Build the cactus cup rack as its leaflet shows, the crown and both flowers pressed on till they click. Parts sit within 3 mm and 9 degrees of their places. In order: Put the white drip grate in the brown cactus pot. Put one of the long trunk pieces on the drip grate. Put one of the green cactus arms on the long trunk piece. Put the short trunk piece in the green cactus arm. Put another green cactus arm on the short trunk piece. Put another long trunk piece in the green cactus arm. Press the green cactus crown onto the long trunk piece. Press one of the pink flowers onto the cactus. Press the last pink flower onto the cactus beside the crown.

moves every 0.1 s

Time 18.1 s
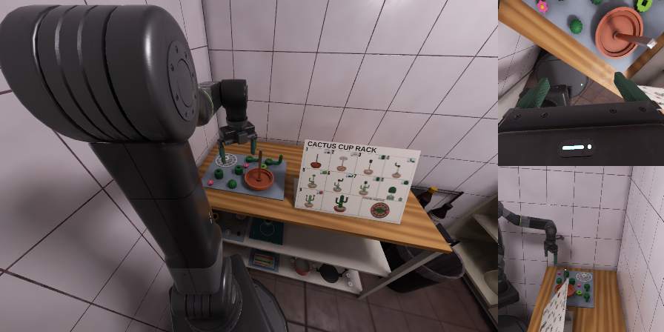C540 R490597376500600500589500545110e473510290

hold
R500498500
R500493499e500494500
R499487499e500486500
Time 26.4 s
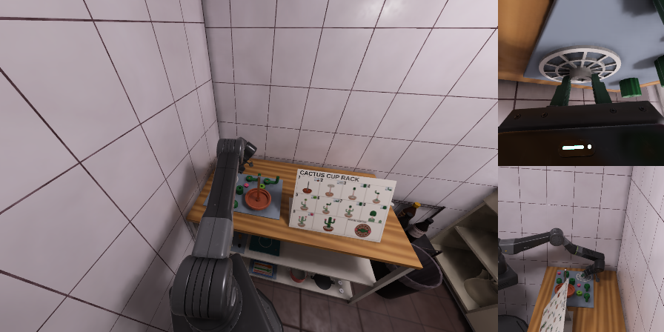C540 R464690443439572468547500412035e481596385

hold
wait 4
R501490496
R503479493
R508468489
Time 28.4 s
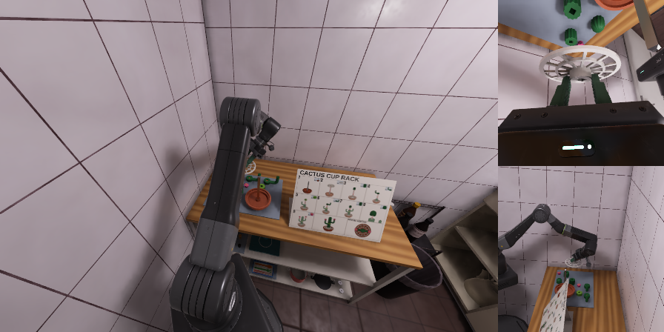C540 R493637415439572468547500412035e494548359

R533488468
R531496469
R528501472
R520504479
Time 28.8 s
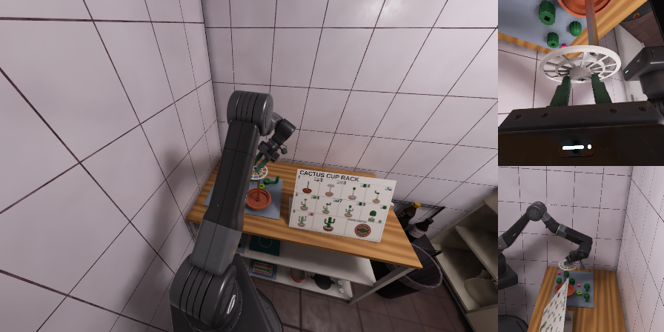C540 R505634403439572467547500412035e501543353

R512505487
R506503493
hold
hold
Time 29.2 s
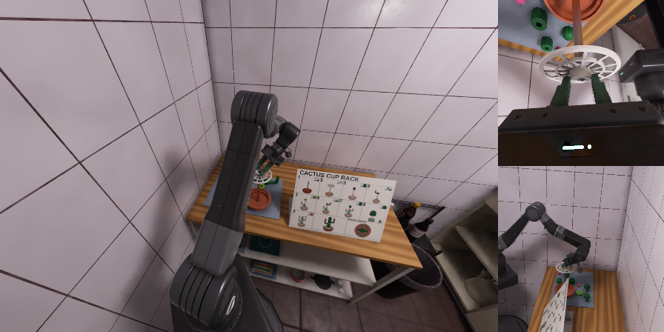C540 R510636399439572467548500412035e503543352

hold
R499503500
R500507500500501500500
R500508499
R500507499
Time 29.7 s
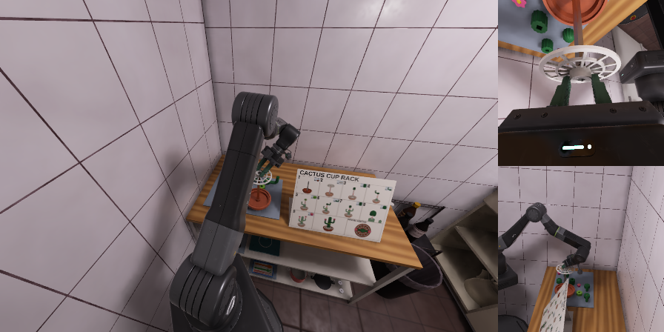C540 R510639399439572467547500412035e503544353

R500506499
R500507499
R499514499
R499523499
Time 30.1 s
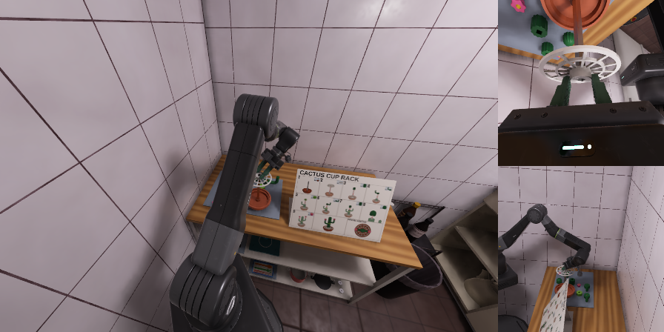C540 R510643399439572467547500412035e504546355

R499532499
R499537499
R499541499
R499543499
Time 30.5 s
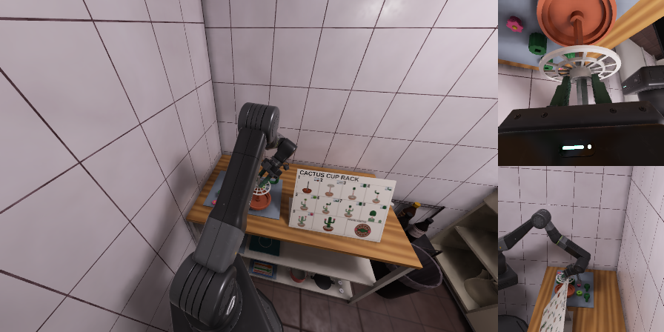C540 R510659399439572467547500412035e506554361

R499542499
R499539499
R499534499
R499528499
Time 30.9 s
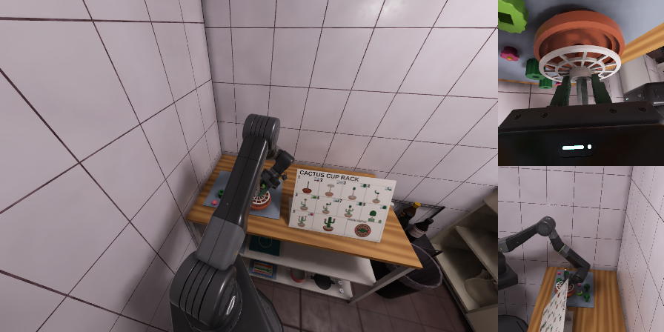C540 R510677399439572467547500412035e509565367

R499518499
R499509499501500500519
R499503499
hold
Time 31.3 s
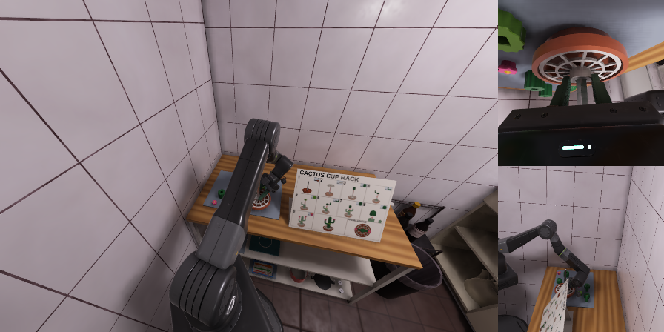C540 R510683399439572468547500412035e510569369

R499499499
R500499499
hold
hold
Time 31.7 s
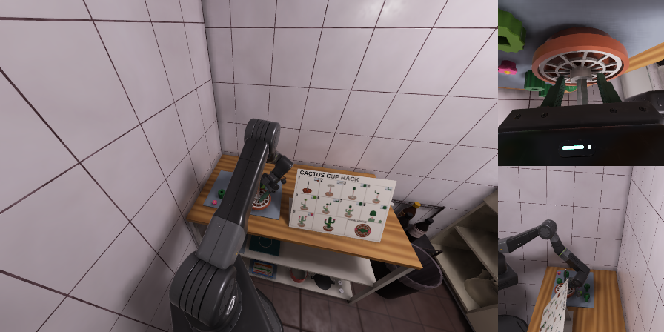C540 R510683399439572468547500412054e510569369

hold
R507493504501496498500
R514486510502490496500
R516480519504485494500
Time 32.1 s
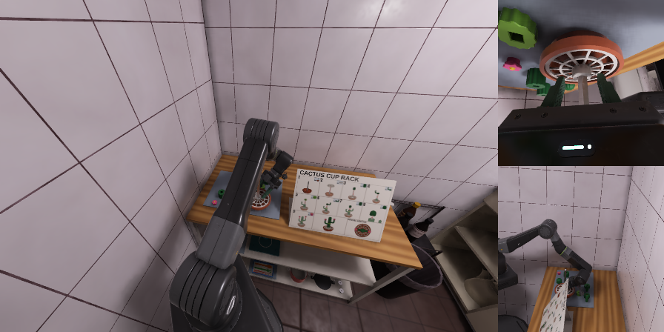C540 R514679402445575463556500417054e509568369

R512476526505482493500
R494475526506480494500
R476478521506479495506
R462483513505478496500
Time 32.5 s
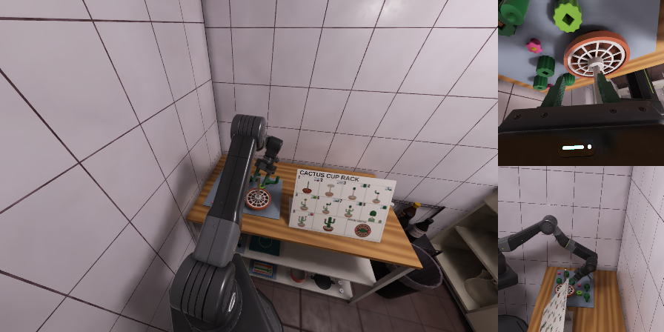C540 R509669413465583456578501438057e499566371

R456488505504478497500
R454493500502479498500
R453496497501480499500
R452501494501482500500
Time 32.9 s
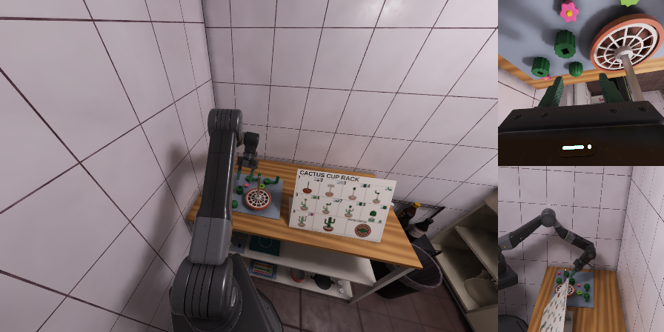C540 R489667413482585450594500466060e481561371

R452503492500485500500
R453506491500490500500
R454510491500495500500
R458514491500498500500
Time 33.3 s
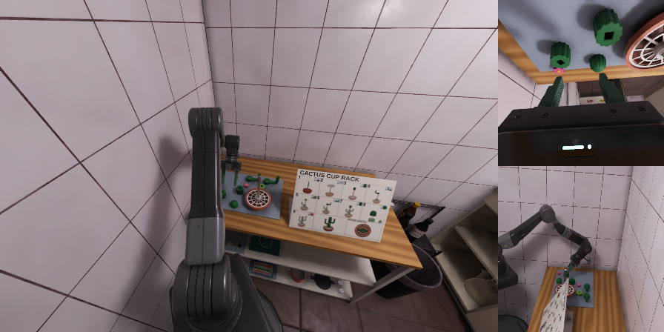C540 R469671410489585448598500479060e467559371

R465517491
R476516493500500501500
R487513496
R495507498
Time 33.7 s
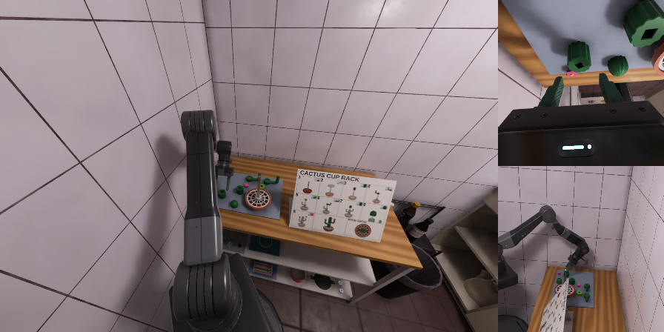C540 R460677408489585448598500479060e460562371

hold
hold
R500511498
R500522498
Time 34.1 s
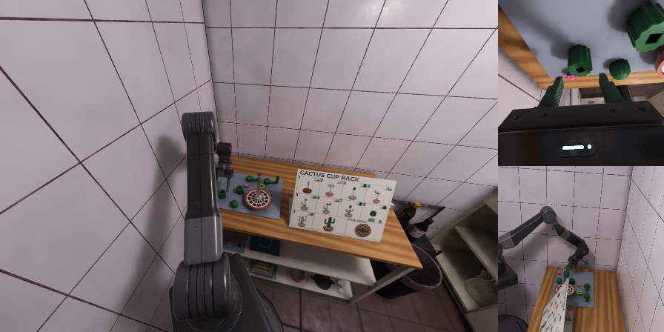C540 R460681407488585448598500479060e460564373

R500522498
R500515499
R500508499
R500503499501500499460
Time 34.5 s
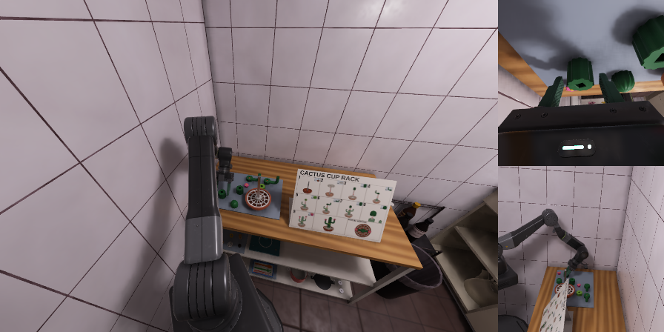C540 R460687407489585448598500479060e460569375

R499501499501500499460
R499501499500500500460
R500501499500500500460
R500500499500500500460
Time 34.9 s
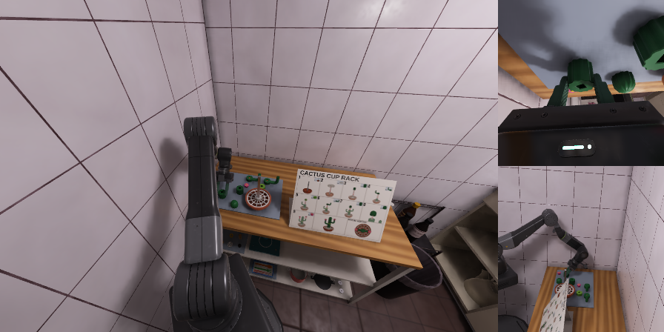C540 R460688407489585448598500479040e459569375

hold
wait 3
R502490499500499500500
R505479498501497500500
R512469496501493500500
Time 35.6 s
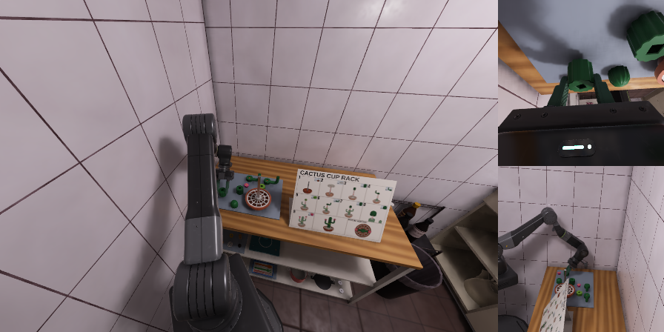C540 R461682407491585449598500482040e460566373

R518463493500488500500
R523460492499484500500
R526459491499481499500
R527459492500479499500
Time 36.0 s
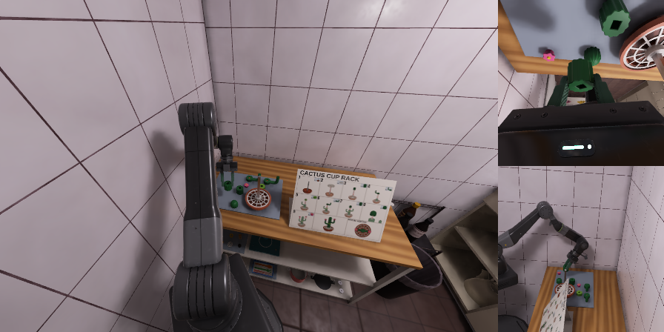C540 R472664404504585448600500508040e462554367

R527459493500478500500
R528459494500478500500
R528460495500478499500
R531462496500478499500
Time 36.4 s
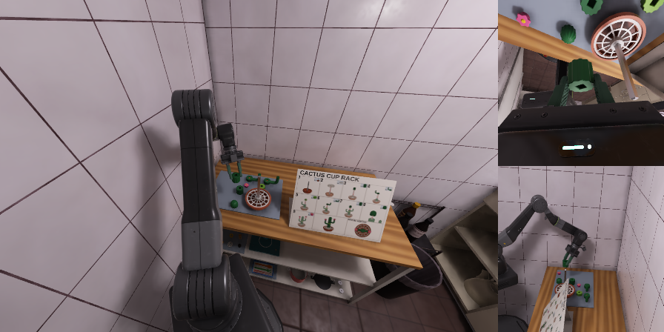C540 R483649402519585451593500537040e464543357

R534465496500478499500
R538470495500478499500
R541476494500478500500
R541483493499480500500
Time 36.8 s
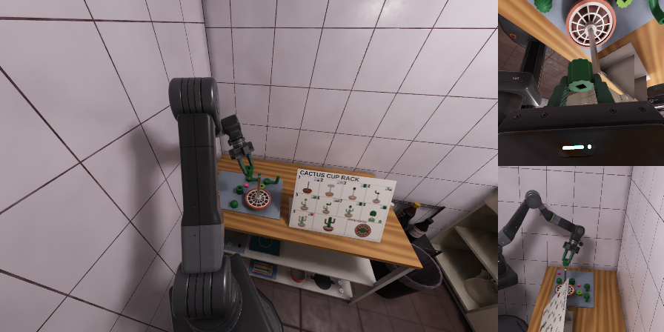C540 R502635400536585462573500568040e469534348

R537490493500482499500
R528497495500487499500
R518501496500492499500
R509501498500496500500
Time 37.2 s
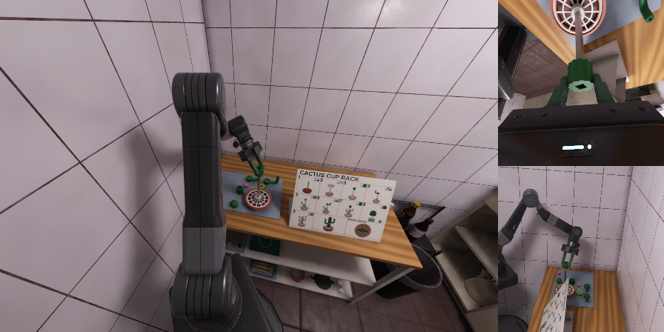C540 R513634399542585468560500580040e473531344

hold
R499499498501500500500
hold
hold
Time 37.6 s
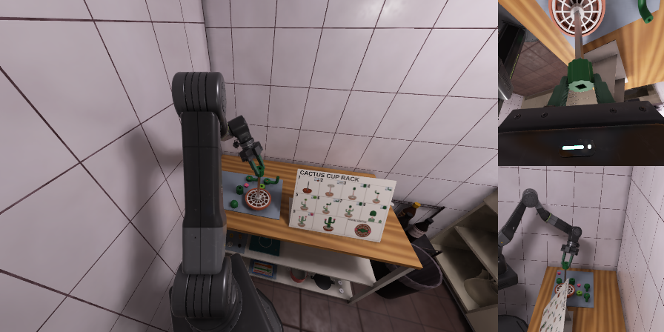C540 R513634399542585469559500580040e473530344

R499503499500500499500
R499506499500501499500
R500507499
R500506499
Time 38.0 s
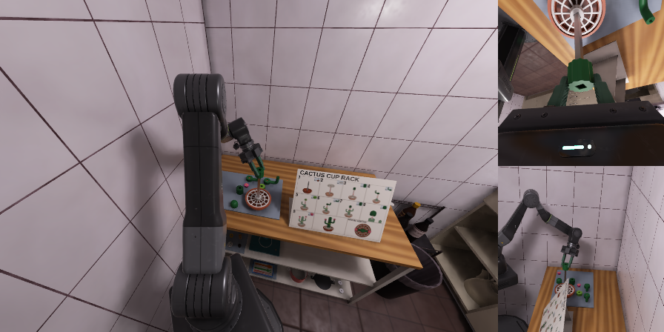C540 R513637399543585468560500580040e473532345

R500506498
R499507498
R500513499
R500521499
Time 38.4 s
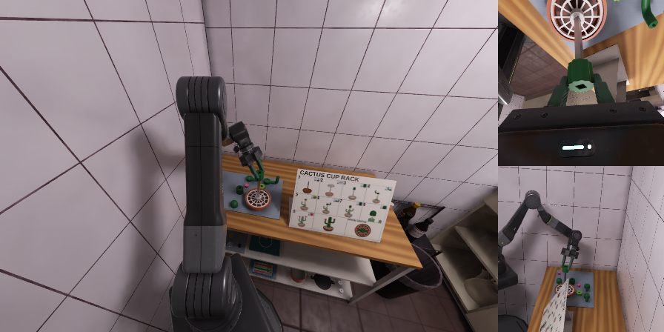C540 R513642399543585468560500580040e473533348

R500528499
R499532499
R499536499
R500538499
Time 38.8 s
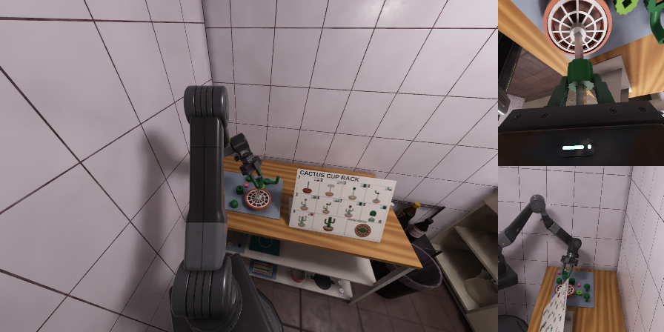C540 R513658399543585468560500580040e473540355

R500537498
R500534499
R500529499
R499523499
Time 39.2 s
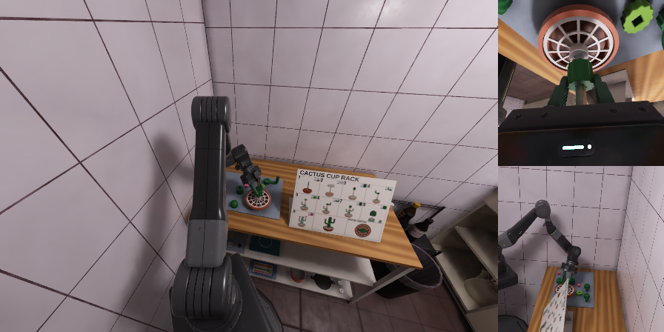C540 R513672399543585468560500580040e474549363

R499516499
R500509499500500500520
R500503499
R499500499
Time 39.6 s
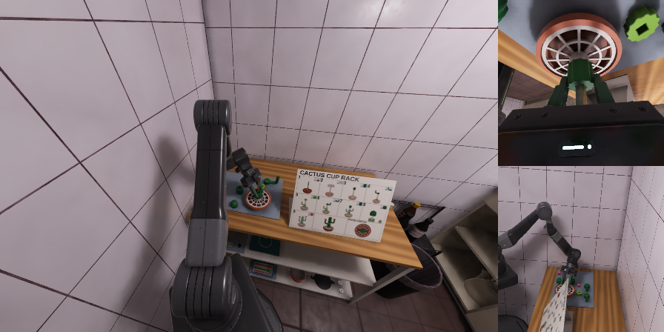C540 R513676399543585468560500580040e474552366

hold
hold
hold
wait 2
R495492502500495500500
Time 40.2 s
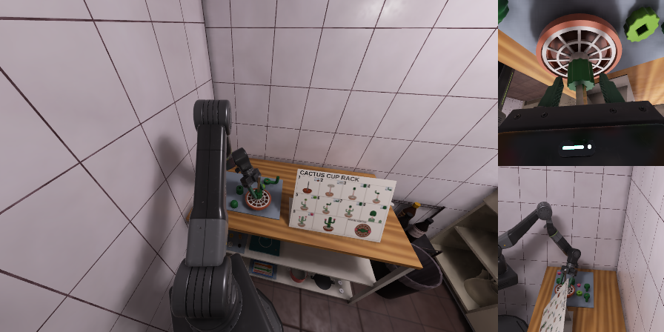C540 R513676399543585468559500580060e473552366

R488484506500490500500
R481480514500486500500
R479479523500482500500
R483483534500479500500
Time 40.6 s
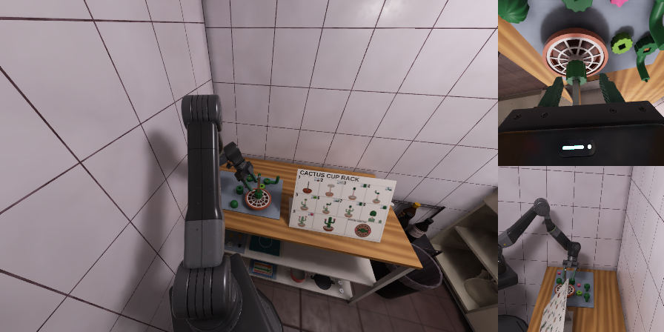C540 R505667408549585480538500592060e468547362

R489489542500477500500
R495498546500477500500
R497505546501477500500
R498512545501477500500
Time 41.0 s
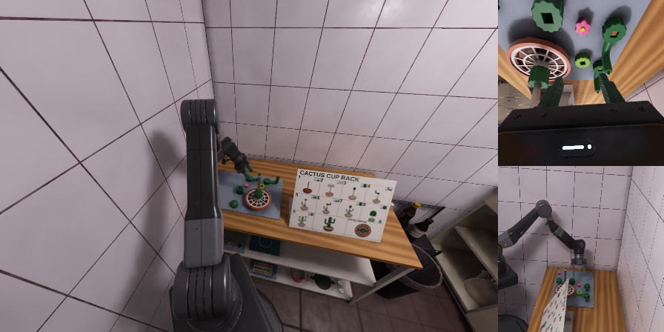C540 R503667428553585498504500600060e465551365

R498518542500478500500
R498524536501479500500
R497526527501481501500
R497522516501486501500
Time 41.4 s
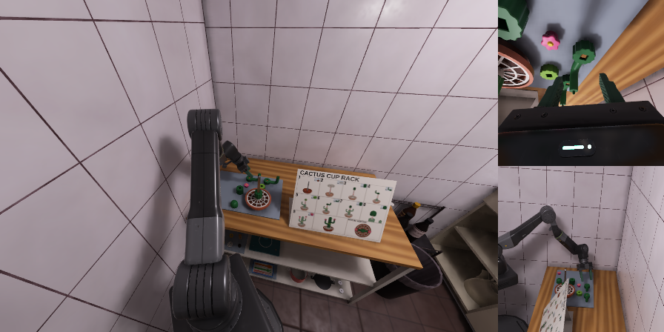C540 R502677441552585512477501597060e465561371

R498516507501491500500
R499508501
R500502499
hold
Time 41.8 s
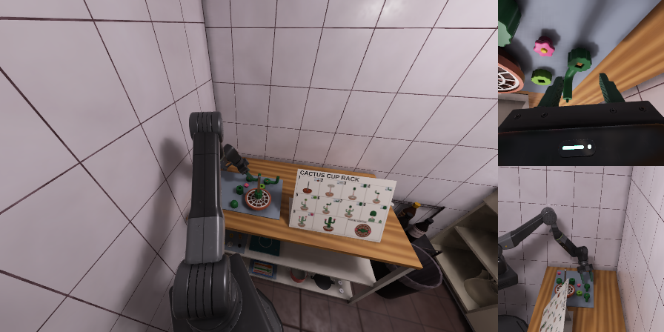C540 R501681444551585516469500595060e465564373

hold
R500510499
R499520498
R499521498
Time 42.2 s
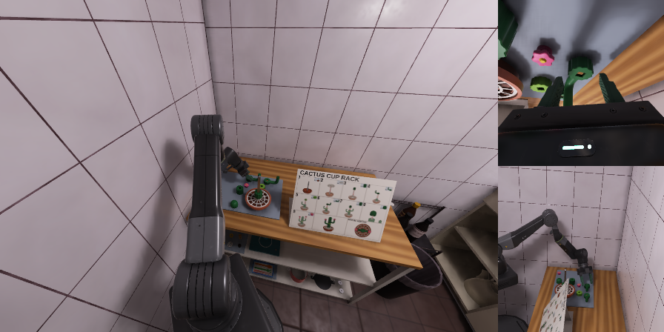C540 R501687443551585516469500595060e465567375

R499514499
R500508499
R500503499500499500460
R500501499500499500460
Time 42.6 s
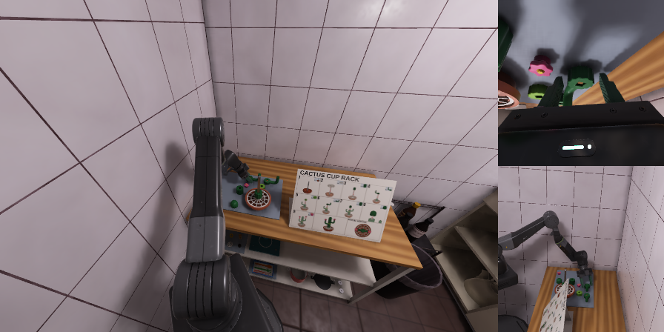C540 R501691443551585517469500595060e466570376

R500501498500500500460
hold
hold
R499499499500500500460
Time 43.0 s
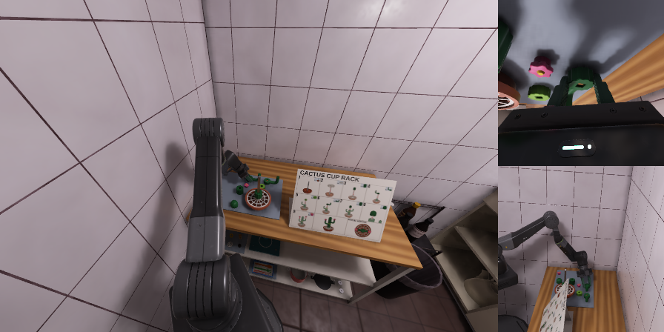C540 R501691443550585516469500595040e466570377

hold
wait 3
R500494499
R500488499
R500483498
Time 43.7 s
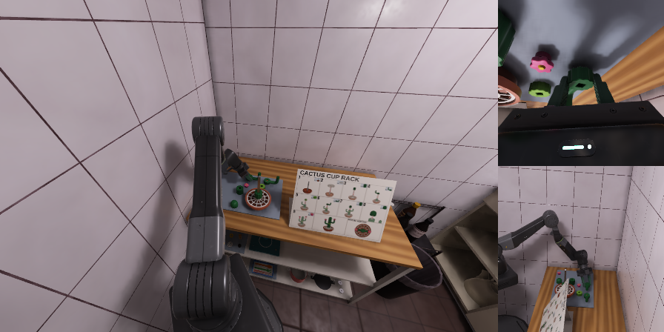C540 R501688443550585516469500595040e466569376

R500480498500501500500
R500482498500506501500
R500485498500512501500
R501485495500518501500
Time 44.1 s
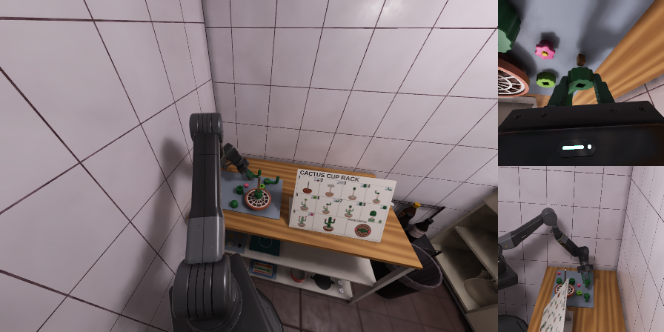C540 R501682443551585512478500598040e465565374

R501482493500522501500
R502480492500524501500
R502480492500526501500
R503480491500526502500
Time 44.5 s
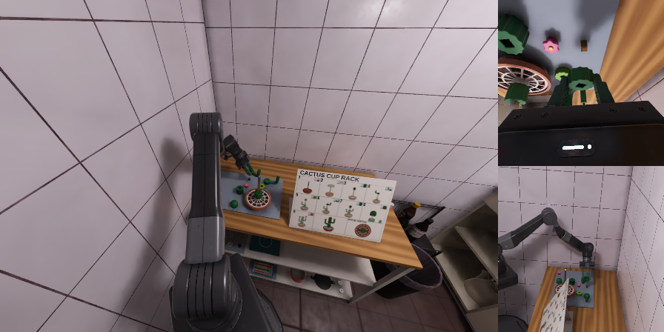C540 R502673440549587491519499598040e465565373

R503480491500526502500
R503480491500527501500
R503480491500527501500
R503480490500526501500
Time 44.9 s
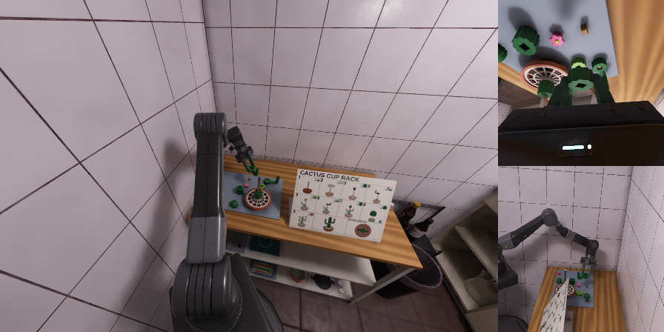C540 R504664436540588473556500583040e469565374

R503480490500526500500
R503481491500526500500
R503481491500526501500
R503481490500526501500
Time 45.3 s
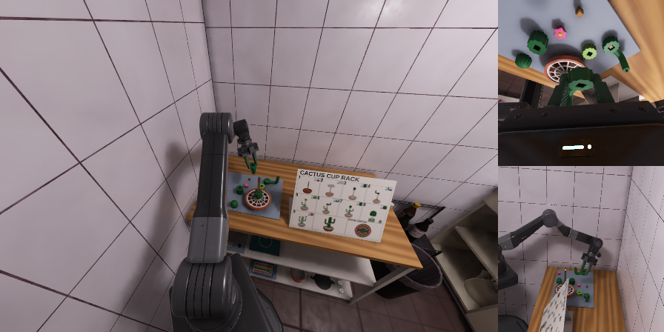C540 R505656432525588460584500554040e473565374

R502481489500526500500
R502481489500526500500
R503481488500526500500
R503481487499526500500
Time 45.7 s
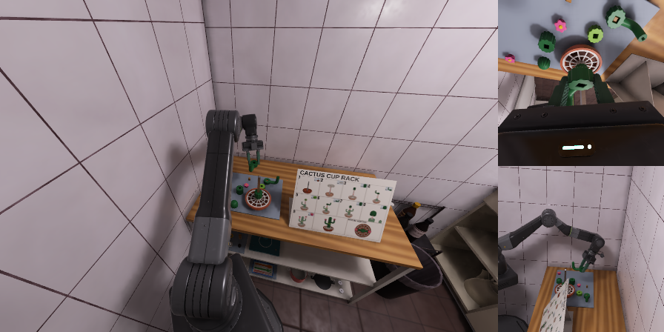C540 R506648428508588454599500516040e479562372

R503482487499526501500
R502484486499526501500
R502485484499526501500
R503487483499526501500
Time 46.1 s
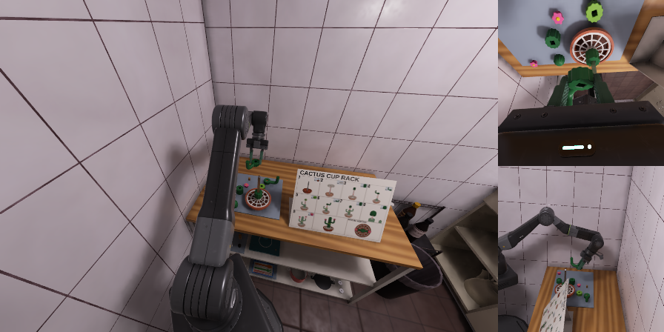C540 R508642422487588453597501476040e485557368

R503488482498526501500
R502490481498526501500
R502491481498526501500
R502492480499526502500
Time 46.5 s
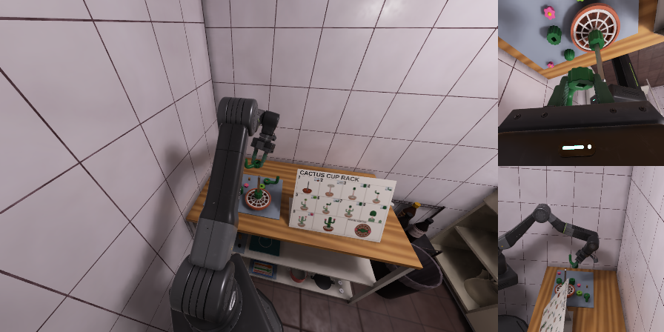C540 R509638414468586460580501440040e492549361

R502494479499526502500
R502495479498526502500
R502496479498525502500
R502497479499524502500
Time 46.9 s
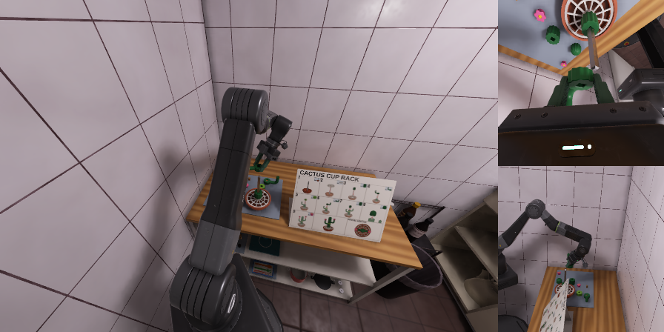C540 R510636405452584474550502414040e497541352

R502498479500521502500
R502501483500515502500
R501502488499510501500
R500502493499505501500
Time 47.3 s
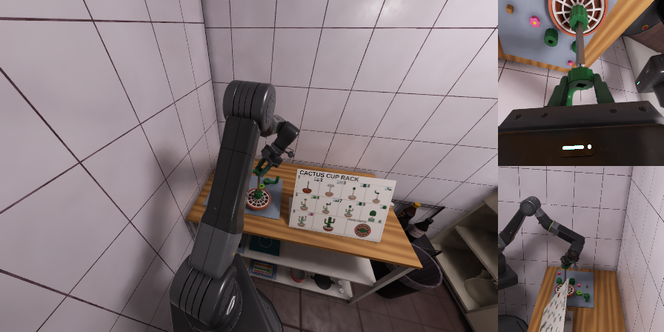C540 R510637399446582484531502405040e500535345

R500500497
hold
hold
R499503500501500499500
R498508500
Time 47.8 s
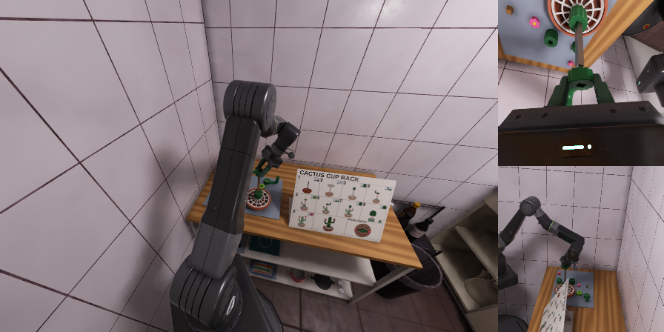C540 R511638399445582484531502405040e500535344

R498508499
R500507499
R500506499
R499508499
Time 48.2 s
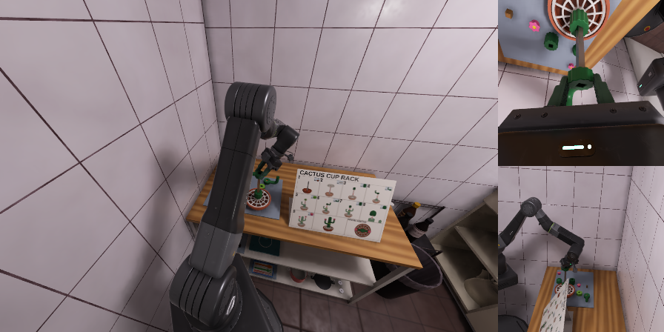C540 R510642399446583485531502405040e500536346

R499517499
R500529499
R500538499
R500542499501500500500
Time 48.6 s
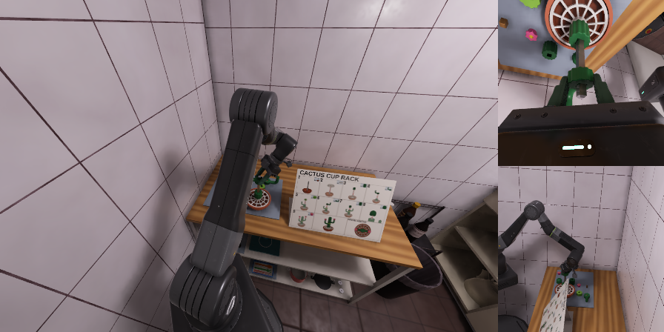C540 R510654399446583484531502405040e503542351

R500540499
R500533499
R500521499
R500510499500500500520
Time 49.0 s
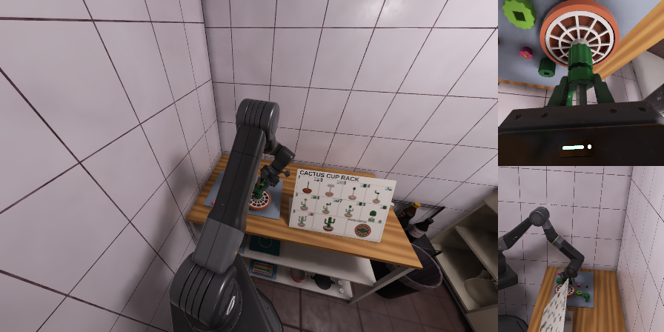C540 R510668399446583485531503405040e505550357

R500504499
hold
hold
hold
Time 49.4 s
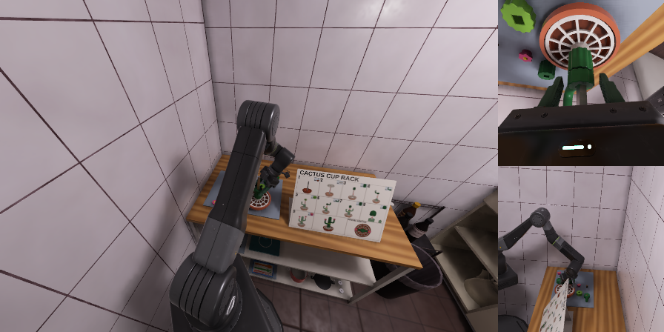C540 R510670399446582485531503405060e506551358

R499499499
hold
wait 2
R504495500500495499500
R509491502500489499500
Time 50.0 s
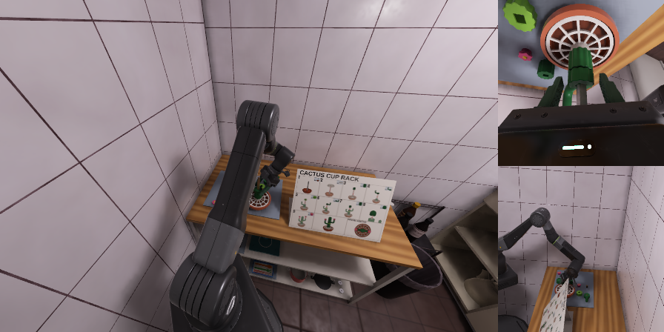C540 R512668400447583482536502407060e506551358

R513490506500483499500
R515491510500480499500
R513494516500477499500
R510499520500476499500
